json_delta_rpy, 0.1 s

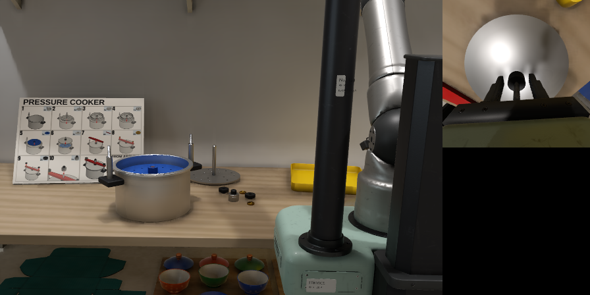R 487 -138 39, 0 0 -100, 65 -76 0, 50. Base. Camera -830 323 498, 97 1 -23, 1 -100 2

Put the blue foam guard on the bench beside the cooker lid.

{"arm": {"position": {"x": 0.0, "y": 0.0, "z": 7.5}}}
